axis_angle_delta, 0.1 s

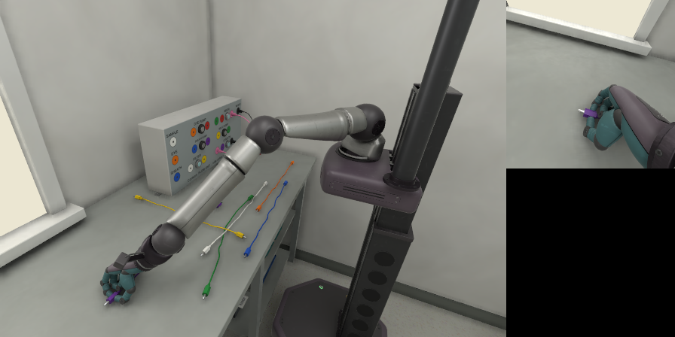R 557 595 835, 3 44 -90, 100 -7 0, 0, tips 17 35 105, 19 58 107, 6 43 67, -10 40 59, -21 40 54. Base. Camera 74 862 1455, 34 -82 -45, -92 -40 4

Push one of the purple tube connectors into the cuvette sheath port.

position: 0.0 -0.1 -0.2; rotation: -0.79 0.45 -0.41 0.1; gripper: 0.0; thumb: 0.6 2.5 -1.8; index: 0.6 -2.5 -1.8; middle: 0.0 0.0 -0.3; ring: 0.0 0.1 -0.2; little: 0.0 0.1 -0.2
base: 0.0 0.0 0.0
